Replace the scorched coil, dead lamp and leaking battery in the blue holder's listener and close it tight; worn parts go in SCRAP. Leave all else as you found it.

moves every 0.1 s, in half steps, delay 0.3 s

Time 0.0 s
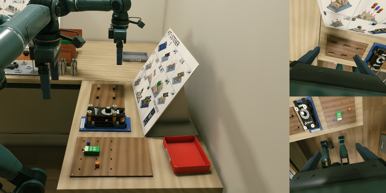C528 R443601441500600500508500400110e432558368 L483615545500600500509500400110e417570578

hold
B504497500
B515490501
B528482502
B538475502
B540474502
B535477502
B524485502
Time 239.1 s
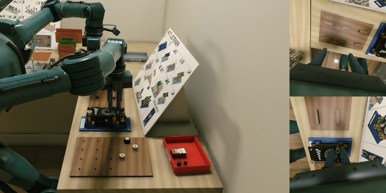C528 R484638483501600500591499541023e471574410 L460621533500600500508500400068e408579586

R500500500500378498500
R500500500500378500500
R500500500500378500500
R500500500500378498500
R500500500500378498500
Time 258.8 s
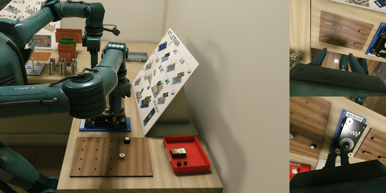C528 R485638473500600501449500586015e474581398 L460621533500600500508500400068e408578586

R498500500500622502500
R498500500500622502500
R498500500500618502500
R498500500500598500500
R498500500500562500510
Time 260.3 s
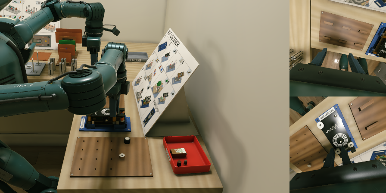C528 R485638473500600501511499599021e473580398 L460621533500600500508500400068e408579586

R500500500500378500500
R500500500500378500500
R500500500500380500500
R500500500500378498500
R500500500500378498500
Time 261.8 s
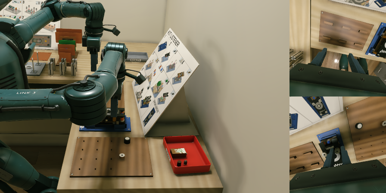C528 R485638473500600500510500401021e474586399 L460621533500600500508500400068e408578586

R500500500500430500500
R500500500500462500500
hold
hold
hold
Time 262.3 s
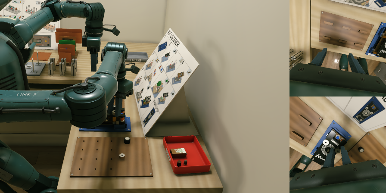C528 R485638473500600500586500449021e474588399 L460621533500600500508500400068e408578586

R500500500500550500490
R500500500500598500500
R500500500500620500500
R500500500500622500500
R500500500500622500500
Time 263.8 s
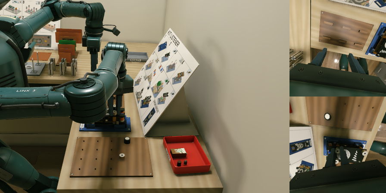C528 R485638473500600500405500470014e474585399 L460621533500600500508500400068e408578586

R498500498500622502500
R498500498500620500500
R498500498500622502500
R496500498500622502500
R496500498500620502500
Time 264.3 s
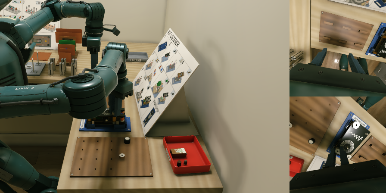C528 R485638473500600501431499572014e474582399 L460620533500600500508500400068e408578586

R496500500500620502500
R496500500500622502500
R496500500500622502500
R498500500500616502500
R498500500500598502500
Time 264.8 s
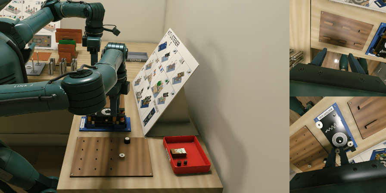C528 R485638473501600501524499597014e473579398 L460621533500600500508500400068e408578586

R498500500500562502510
R498500502500488502507
R498500502500420500500
R500500500500386500500
R502498498500378500500
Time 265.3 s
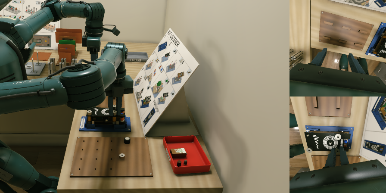C528 R485638473501600500595499530016e473576399 L460621533500600500508500400068e408578586

R500500498500378500500
R500500500500378500500
R500500502500378498500
R500500500500378500500
R498500500500378500500e500502498
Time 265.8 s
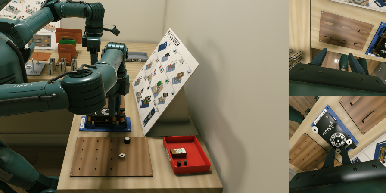C528 R485638473500600500533500595021e473580398 L460621533500600500508500400068e408578586

R500500500502378500500
R500500500502378500500
R500500500500378500500
R500500500500380498500
R500500500500378498500
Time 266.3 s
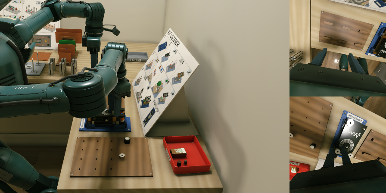C528 R485638473499600500429500570021e474582399 L460621533500600500508500400068e408578586

R500500500500380500500
R500500500500378500500
R500500500500378500500
R500500500500378500500
R500502500500378500500
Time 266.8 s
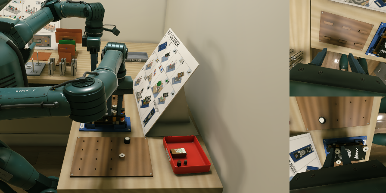C528 R485638473500600500406500467021e474584399 L460621533500600500508500400068e408578586

R500502500500378500500
R500500500500378500500
R502498500500378500500
R500500500500378500500
R500500500500382500500
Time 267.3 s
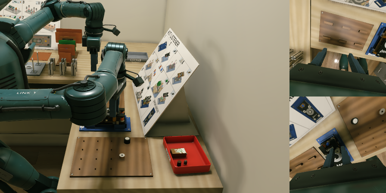C528 R485638473500600499488499401021e474586399 L460621533500600500508500400068e408578586

R500500500500404500500
R500500500500440500490
R500502500500512500500
R500500500500580500500
R500500500500614500500e498488496
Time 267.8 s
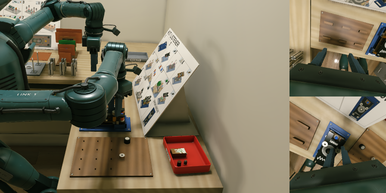C528 R485638473500600500580500440021e474588399 L460621533500600500508500400068e408578586

R500500500500622500500
R500500500500622500495
R500500500500622500500
R500500498500622500500
R500500498500622500500
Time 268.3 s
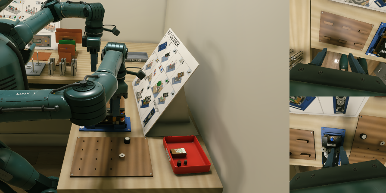C528 R485638473500600500541500409015e474586399 L460621533500600500508500400068e408579586

R500500498500622500500
R500500498500622502500
R500500498500622502500
R498500498498622502500
R498500498498622500500
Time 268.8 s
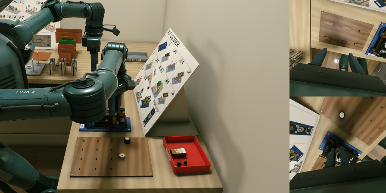C528 R485638473500600500427500431014e474585399 L460621533500600500508500400068e408579586

R498500498500622500500
R498500498500622502500
R498500498500622502500
R498500498498622502500
R498500498498622502500
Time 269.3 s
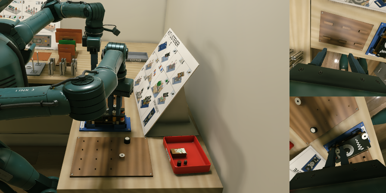C528 R485638473500600501406500535014e474583398 L460621533500600500508500400068e408579586

R498500498500622502500
R498500500500622500500
R498500500500622502500
R498500500500620502500
R498500500500620502500
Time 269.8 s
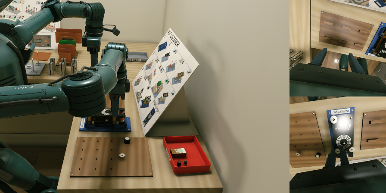C528 R485638473500600501480499598014e473581398 L460621533500600500508500400068e408579586

R498500500500618502500
R498500500500598502500
R498500500500570500500
R498500500500538500500
hold
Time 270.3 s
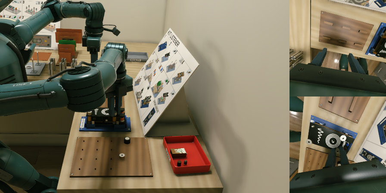C528 R485638473501600501585499553014e473577398 L460621533500600500508500400068e408579586

hold
hold
R498500500500450500510
R498500500498400500507
R498500500498378500500
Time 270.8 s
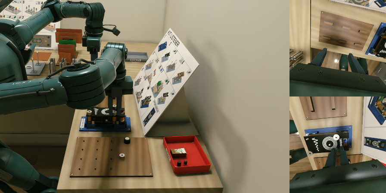C528 R485638473501600501598499522014e473576399 L460621533500600500508500400068e408579586

R502500500500378500500
R502500500500378500500
R500500500500378500500
R500500500500378500500
R502500498500378500500e502506498
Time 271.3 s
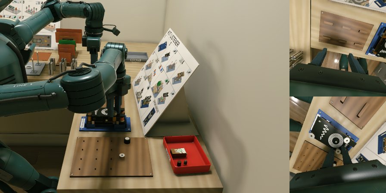C528 R485638473500600500562500579024e473579399 L460621533500600500508500400068e408579586

R500500500502378500500
R500500500502378500500
R500502500500378498500
R500500500500378498500
R498500500500380500500
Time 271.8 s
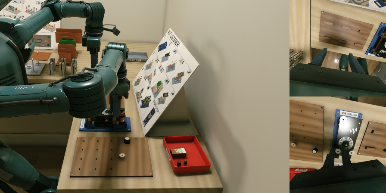C528 R485638473499600500456500590021e474582399 L460620533500600500508500400068e408578586

R500500500500380500500
R500500500500378500500
R500500500500378500500
R500500500500378500500
R500500500500380500500
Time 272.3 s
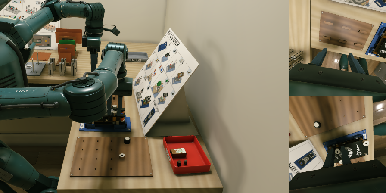C528 R485638473500600500401500489021e474584399 L460621533500600500508500400068e408578586

R500500500500380500500
R500500500500378500500
R500500500500378500500
R500500500500378500500
R500500500500378500500
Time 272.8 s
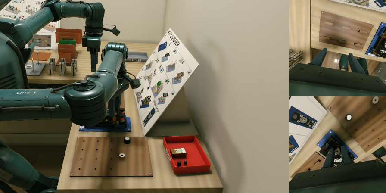C528 R485638473500600499466499406021e474586399 L460621533500600500508500400068e408578586

R500500500502382500500
R500500500502404500500
R500500500500430500500
R500500500500462498500
R500500500500486498500
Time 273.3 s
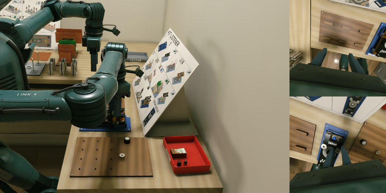C528 R485638473500600500569500428021e474588399 L460621533500600500508500400068e408578586

R502500500
hold
R500500500500508500479
R500500500500546502500e500492502
R500500500500588502500
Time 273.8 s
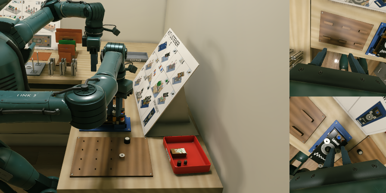C528 R485638473501600500589499455021e474588398 L460621533500600500508500400068e408578586

R500500500500608500500
R500500500500610500500
R500500500500612500500
R500500500500612500500
R500500498500612502500
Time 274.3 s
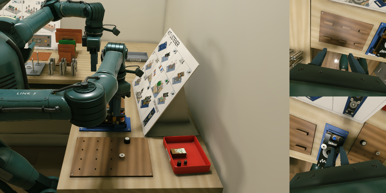C528 R485638473500600500562500422014e474587399 L460621533500600500508500400068e408578586

R500500498500612502500
R500500498500612502500
R500500498498612500500
R500500498498612500500
R500500498498610502500e498488498
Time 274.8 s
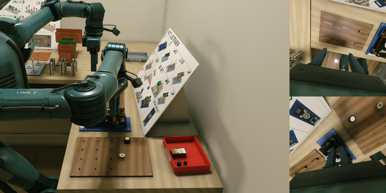C528 R485638473500600500466500406014e474586399 L460621533500600500508500400068e408578586

R500500498500594502500
R498500498500580500500
R498500498500572500500
R498500498500570502500
R498498498498570502500
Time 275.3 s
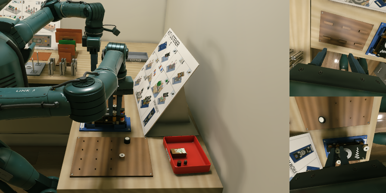C528 R485638473500600500401500486014e474584399 L460621533500600500508500400068e408578586

R498498498500572502500
R498498498500572502500
R498498498500570502500
R498498498500570502500
R498498498500570502500
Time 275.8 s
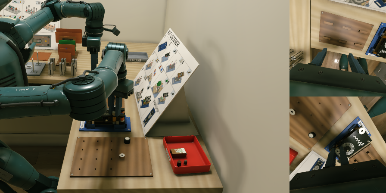C528 R485638473500600500413500550014e474583399 L460621533500600500508500400068e408578586

R498498498500570502500
R498498498500570502500
R498498498500570502500
R498498498500568502500
R498498500500552502500
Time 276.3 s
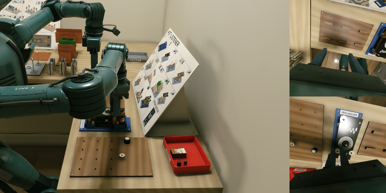C528 R485638473500600501461499592014e474582398 L460621533500600500508500400068e408578586

R498498500500536500500
R498498500500526500500
R498498500500524502500
R500500500500496500500
hold
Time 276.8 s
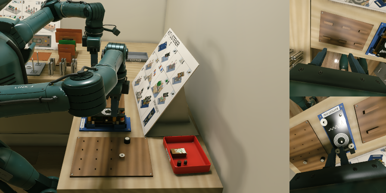C528 R485638473500600501511499599014e474580398 L460621533500600500508500400068e408578586

hold
hold
hold
R500500500500498500510
R500496498498494500508
R500472496498474500500
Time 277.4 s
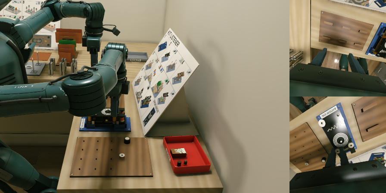C528 R485638473500600500514499599014e474580398 L460621533500600500508500400068e408578586

R502452486500448500500
R509458456500422500500
R516480422500404500500
R523494401500394500500
R523500393500390500503
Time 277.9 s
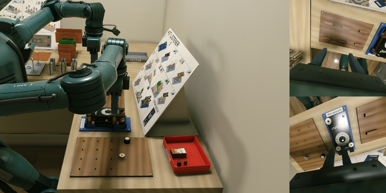C528 R485634472500600500501500600022e473578398 L460621533500600500508500400068e408578586

R523500393500388500500
R523506395500386500500
R520526410500382500500
R516546430500384498500e477528443
R507556458500402500500e485524466
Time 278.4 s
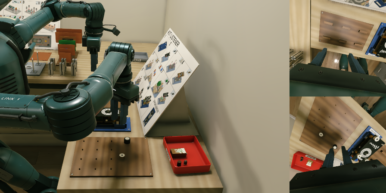C528 R491630447500600500416500554025e470581375 L460621533500600500508500400068e408578586

R505554480498424500500
R500536496498458500500
R500512500500486500500
hold
hold
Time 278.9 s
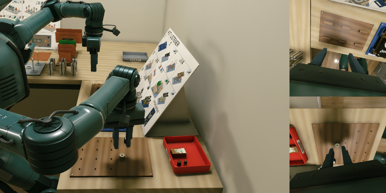C528 R494641431500600501407500464025e465588361 L460621533500600500508500400068e408579586

R502516500500500500500
R502532498
R502536498
R500528498
R500516500
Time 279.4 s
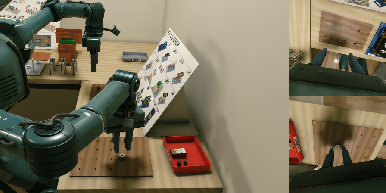C528 R494644431500600501409500458025e465590361 L460621533500600500508500400068e408579586

hold
hold
hold
R500500500500500500486
hold
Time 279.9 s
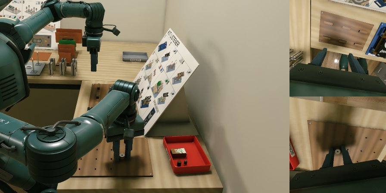C528 R494650431500600501409500458025e465593361 L460621533500600500508500400068e408579586

hold
hold
R500484500500490500500
R500458500500474500495
R496434508500446498504
R488418518500416500500
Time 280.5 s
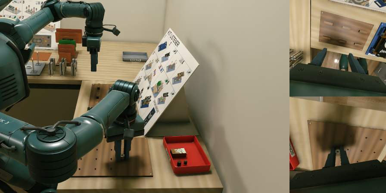C528 R494650431500600501409500458015e465593361 L460621533500600500508500400068e408579586

R477426537500398500500
R464448561500392500500
R454474577498394500500
R448490587500400500500e524488567
R446498589500406500500
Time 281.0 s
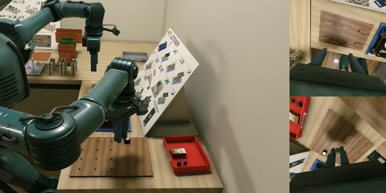C528 R492634435500600501447501415015e466586364 L460621533500600500508500400068e408579586

R446500591500406500500
R446500589500408500500
R446500589502408500500
R446502589502408500500
R448502585500410500500
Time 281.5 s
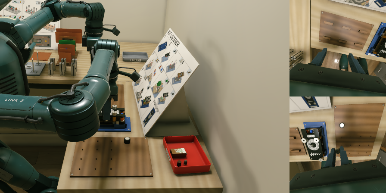C528 R480630455500600499527500404015e473584383 L460621533500600500508500400068e408578586

R458510569500420500500
R475526541502432500500
R489530520502454500500
R496516506500478500500
hold
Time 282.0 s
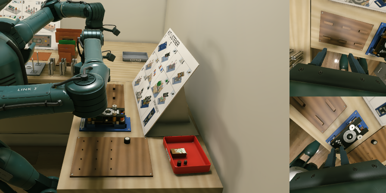C528 R465631479500600499592500462015e474585406 L460621533500600500508500400068e408578586

hold
hold
R500510500
R500518502502510500500
R500516502500550500500
R500506500500594500500
